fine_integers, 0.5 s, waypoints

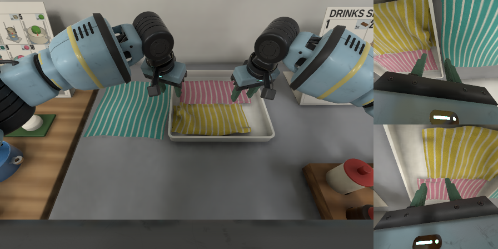R 589 -178 81, 19 6 -98, -28 96 0, 46. L 599 51 93, 24 -9 -97, 38 92 1, 44. Base. Head 0 55. Camera 191 0 486, 57 0 -82, 0 -100 0
58878,-17775,8131,-4209,29117,483,4566,59899,5082,9296,5654,28261,-655,4440,0,0,0,1,9596

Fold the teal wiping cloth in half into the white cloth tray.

59623,-9218,8496,-12523,27748,749,4266,61096,12424,9333,14219,26553,-761,4332,-2,13,0,7,9595
